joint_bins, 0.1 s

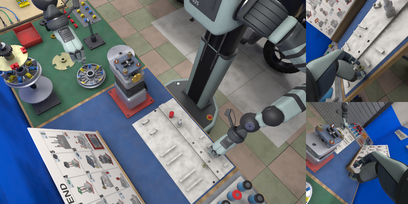R joints 116 11 34 49 -4 -68 -80, 614 -75 295, 0 -1 -100, -1 100 -1, 11, tips 13 23 104, 13 56 106, 5 37 63, -8 34 56. L joints 130 119 26 117 32 26 -104, 340 415 13, -1 0 -100, -100 -1 1, 14, tips 13 -21 104, 13 -58 105, 5 -37 62, -9 -34 55. Torso joints 825. Base. Camera 723 452 880, -31 -37 -88, -80 59 4

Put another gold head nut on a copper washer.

128 128 128 128 128 128 128 34 128 128 128 128 128 128 128 128 128 128 128 128 128 128 128 128 128 128 128 13 128 125 128 128 129 128 128 128 128 128 128 128 128 128 128 128
